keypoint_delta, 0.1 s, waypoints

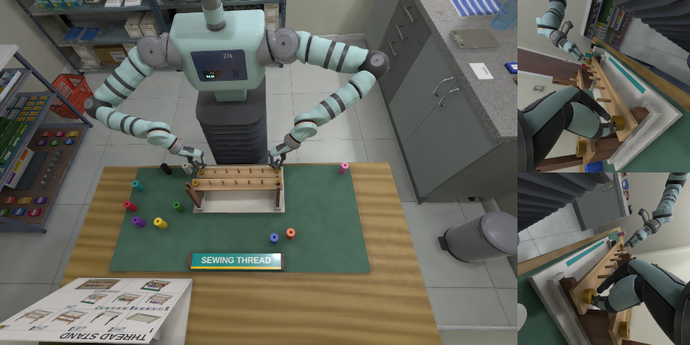R -278 806 461, 8 91 -42, 99 -4 10, 2, tips 12 29 104, 13 49 105, 6 37 62. L 30 806 460, -1 91 -41, 100 5 8, 1, tips 13 -29 105, 13 -50 105, 5 -36 63. Base. Camera 913, -5 88 48, 100 5 0

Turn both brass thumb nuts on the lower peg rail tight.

R477499488544502510544501534t500500499i500500500m500500500 L474501493544499519558500504t500501500i500500500m500500500 B500500500
